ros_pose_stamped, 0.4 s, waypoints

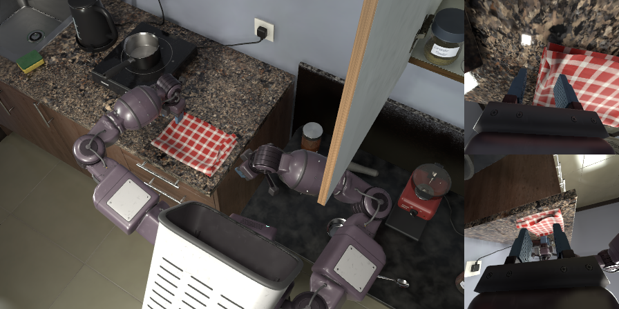R 569 160 1041, 9 52 -85, -99 17 0, 40. L 666 543 952, -1 10 -100, 0 -100 -10, 50. Camera -91 -282 2383, 43 32 -85, 54 -84 -5
right_pose: {position: {x: 0.5687, y: 0.1601, z: 1.0414}, orientation: {x: -0.620, y: 0.735, z: 0.175, w: 0.212}}
right_gripper: {position: 0.0397}
left_pose: {position: {x: 0.6660, y: 0.5428, z: 0.9515}, orientation: {x: -0.999, y: -0.002, z: 0.003, w: 0.049}}
left_gripper: {position: 0.0496}

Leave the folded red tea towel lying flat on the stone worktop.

right_pose: {position: {x: 0.5689, y: 0.1601, z: 1.0411}, orientation: {x: -0.620, y: 0.735, z: 0.175, w: 0.212}}
left_pose: {position: {x: 0.6696, y: 0.5160, z: 0.9596}, orientation: {x: -1.000, y: -0.002, z: 0.002, w: 0.031}}
left_gripper: {position: 0.0096}
